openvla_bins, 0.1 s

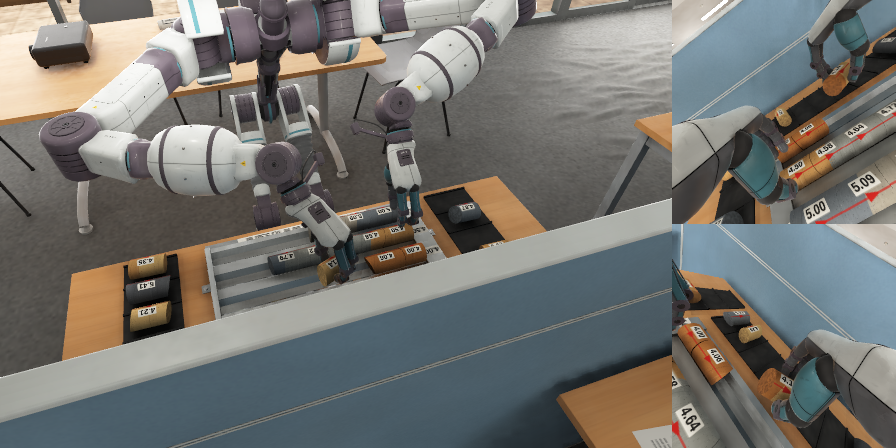R -4 87 994, 8 76 65, 66 45 -60, 41, tips 21 28 153, 29 89 154, 5 89 154. L 157 -31 1129, 3 77 63, -27 -60 75, 49, tips 21 -23 153, 29 -92 155, 5 -92 154. Base. Camera 873, -1 -71 -71

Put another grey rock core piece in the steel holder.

133 122 136 128 143 142 56 128 128 128 128 128 128 128 128 128 150 122 134 128 128 128 105 128 128 128 128 128 128 128 128 128 128 128 128
